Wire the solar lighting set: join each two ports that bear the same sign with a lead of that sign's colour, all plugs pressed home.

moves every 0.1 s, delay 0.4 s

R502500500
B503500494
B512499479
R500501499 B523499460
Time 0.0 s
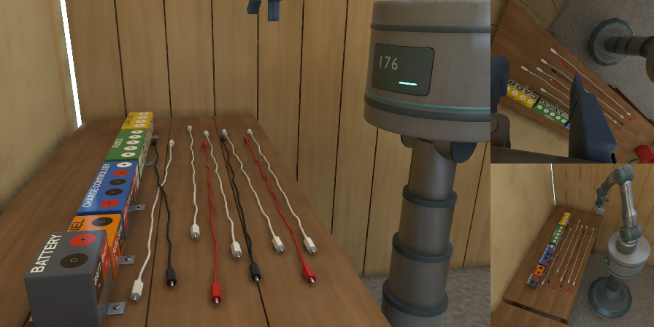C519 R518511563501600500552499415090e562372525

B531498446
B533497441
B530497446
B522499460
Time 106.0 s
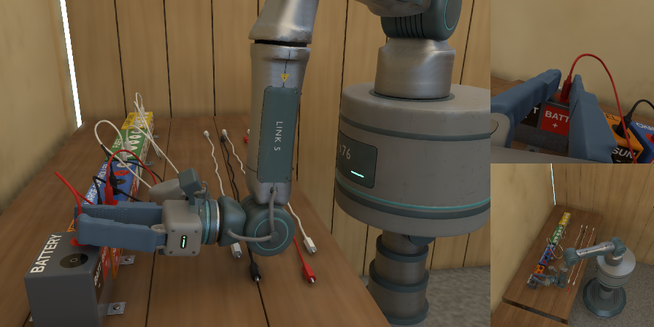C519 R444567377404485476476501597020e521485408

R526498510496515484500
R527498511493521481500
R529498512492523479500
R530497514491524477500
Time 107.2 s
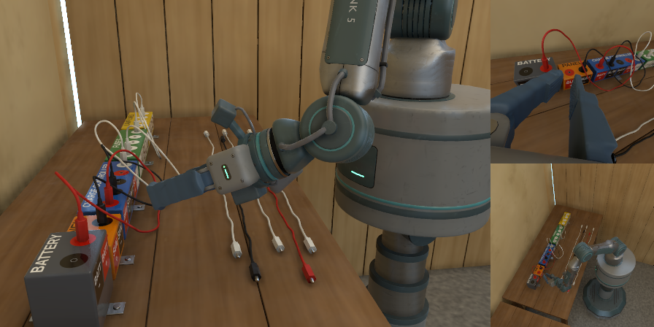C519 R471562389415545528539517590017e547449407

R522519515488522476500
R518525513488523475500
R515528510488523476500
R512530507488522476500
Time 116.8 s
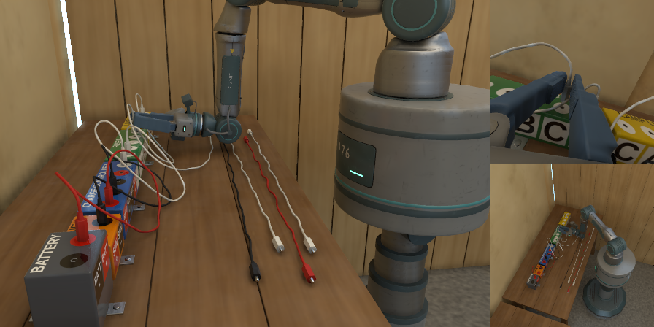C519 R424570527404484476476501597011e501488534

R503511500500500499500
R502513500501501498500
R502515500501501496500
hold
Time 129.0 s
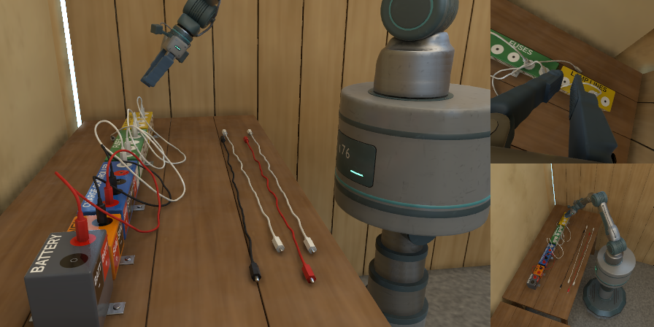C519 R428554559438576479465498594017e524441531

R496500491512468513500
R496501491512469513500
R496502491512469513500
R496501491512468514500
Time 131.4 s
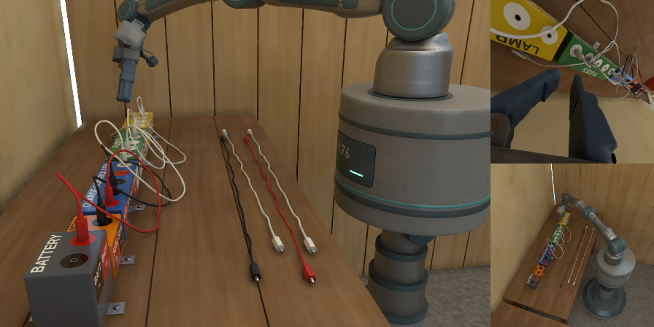C519 R416563546495585448546456423022e501490533

R500508499510467511500
R499508499510467510500
R498509499511467510500
R498509500511466510500
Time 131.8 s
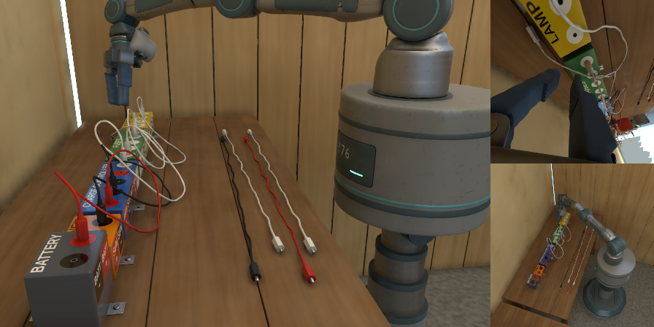C519 R414566545502592461583476449022e497495528

R498508500510466509500
R498508500510466508500
R496508500511466509500
R497508500511467509500
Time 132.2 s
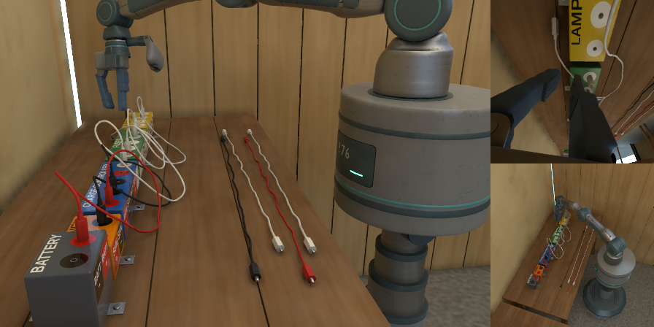C519 R413570546503597476599495491022e496488523

R498507501509473507500
R498506500506479505500
R499504499504488503500
hold
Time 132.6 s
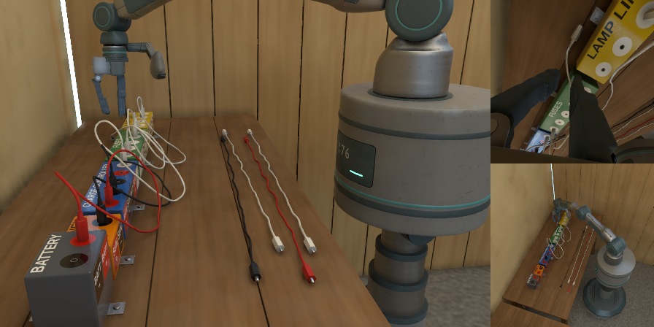C519 R411573546499599490592505540022e496480519

hold
hold
hold
hold
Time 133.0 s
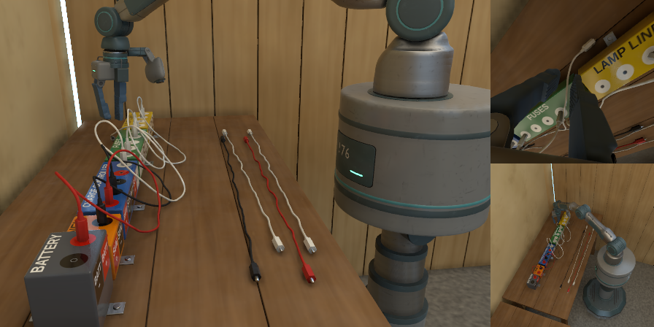C519 R410576546493600498574507566022e497475517

R502500500
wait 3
R498511502
R494522504
R494529504
R496526501
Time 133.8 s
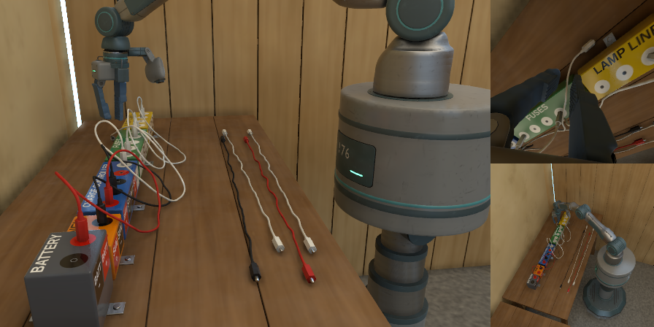C519 R410576546493600498574506566022e497474516

R499523499
R500520498500500500490
R500513498
R500505498500500501478
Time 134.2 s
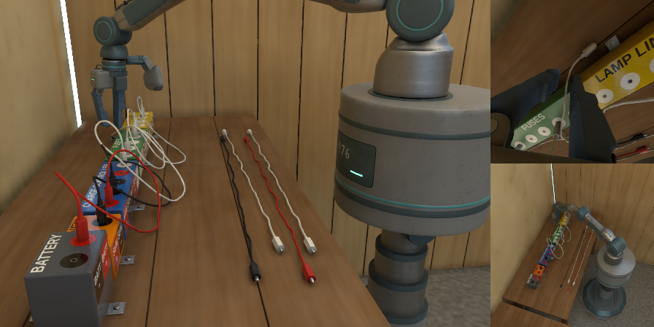C519 R408583548493600498574506566022e495483517

R500499498500500501500
R500498498
hold
hold
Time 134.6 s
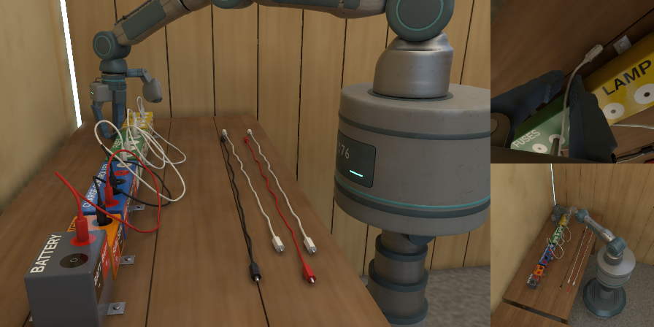C519 R407591547494600498574506566012e494490518

hold
hold
hold
R503489499
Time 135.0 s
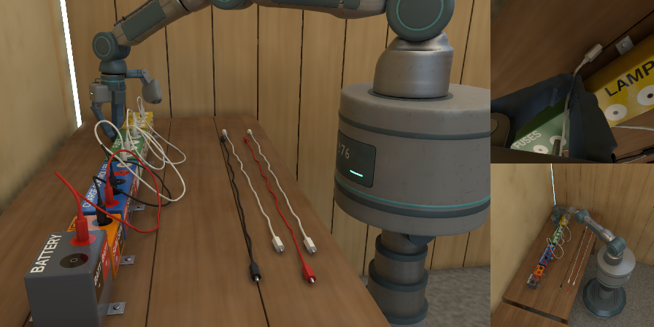C519 R406591547493600498574507566002e493491517

R503477500
R504463500
R505456500
R506450500
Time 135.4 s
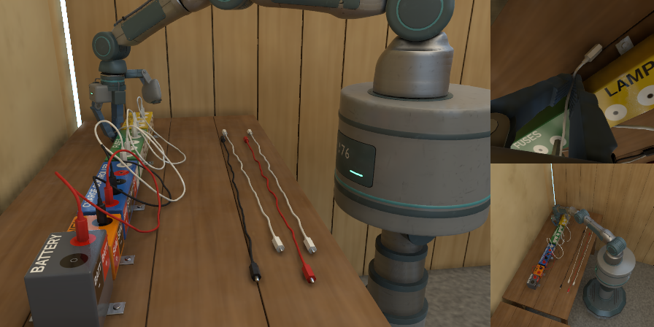C519 R406591547493600498574507566002e493490517

R507448500
R509448501500504500500
R514450502500507500500
R524455505500509500500
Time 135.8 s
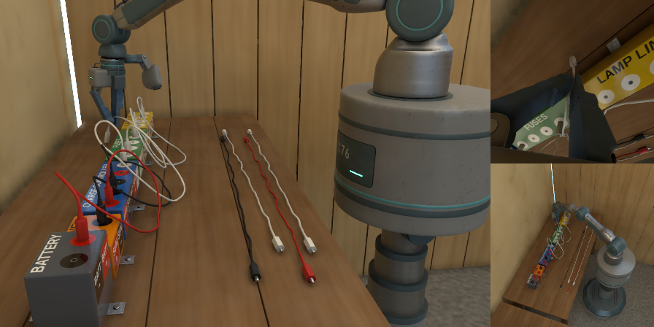C519 R407578547492600498574507566002e495480517

R534462507500509499500
R543472509500510498500
R548481510500510498500
R551493511500510498500
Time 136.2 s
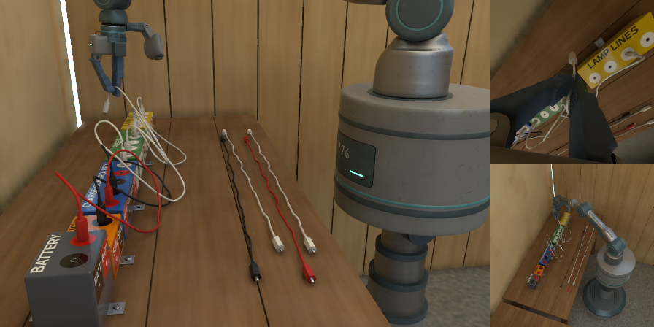C519 R410557548492600499578507563002e500464516

R552501511500510498500
R551512510500510497500
R549519510500510497500
R544529509500510498500
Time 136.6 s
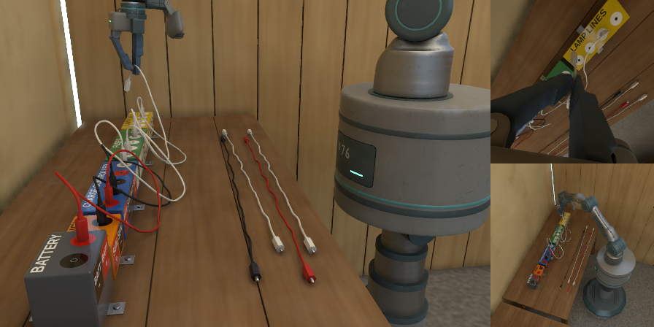C519 R426544552493600500586506551002e512445516

R540534509500510498500
R534541507500510498500
R527545505500510498500
R520550503500510498500
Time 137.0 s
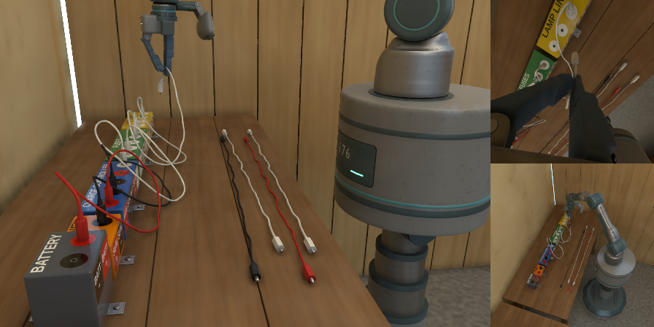C519 R446548556496600501592504539002e521435518

R514549503500509498500
R509543501500507499500
R505534501500505500500
R502529505
